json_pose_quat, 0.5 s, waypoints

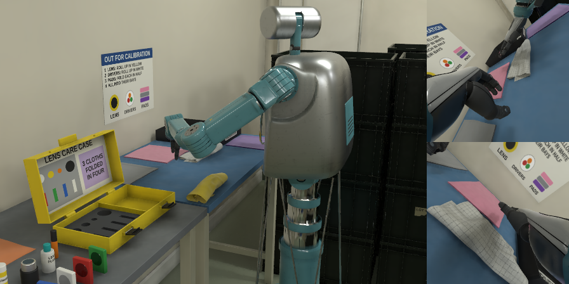R 511 -208 850, 21 0 -98, 98 0 21, 30, tips 57 103 74, 27 144 97, 4 153 102. L 530 40 887, 13 -22 -97, -51 82 -26, 40, tips 15 -19 124, 21 -74 125, 4 -74 125. Base. Camera -378 1782 1462, 38 -89 -26, -92 -39 1
{"right": {"position": [0.511, -0.208, 0.850], "rotation": [0.074, 0.705, 0.702, 0.073], "gripper": 0.030, "thumb": [0.057, 0.103, 0.074], "index": [0.027, 0.144, 0.097], "middle": [0.004, 0.153, 0.102]}, "left": {"position": [0.530, 0.040, 0.887], "rotation": [0.035, -0.271, 0.954, -0.125], "gripper": 0.040, "thumb": [0.015, -0.019, 0.124], "index": [0.021, -0.074, 0.125], "middle": [0.004, -0.074, 0.125]}, "base": [0.000, 0.000, 0.000]}

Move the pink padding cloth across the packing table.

{"right": {"position": [0.518, -0.194, 0.883], "rotation": [0.031, 0.708, 0.705, 0.030], "gripper": 0.029, "thumb": [0.057, 0.104, 0.074], "index": [0.026, 0.144, 0.097]}}
